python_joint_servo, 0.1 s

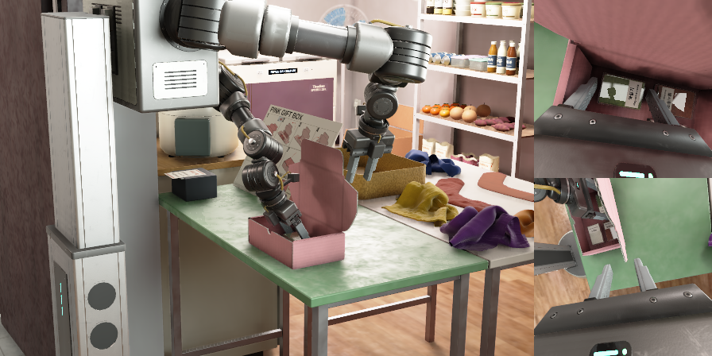R joints 79 32 -97 97 -60 -1 -116, 517 -136 230, -1 36 -93, 100 -3 -2, 39. L joints 56 12 -115 86 -35 -60 -33, 478 82 23, 53 0 -85, 1 -100 0, 86. Torso joints 890. Base. Camera -597 -1702 707, 47 85 -24, 88 -48 0
right.servo_j([1.382, 0.556, -1.691, 1.686, -1.046, -0.012, -2.019])
right.gripper.move(0.039)
left.servo_j([0.976, 0.207, -2.010, 1.496, -0.614, -1.053, -0.570])
left.gripper.move(0.086)
torso.move(0.890)
base.move(0.000, 0.000, 0.000)

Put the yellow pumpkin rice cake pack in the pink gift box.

left.servo_j([0.979, 0.218, -1.980, 1.523, -0.657, -1.069, -0.555])
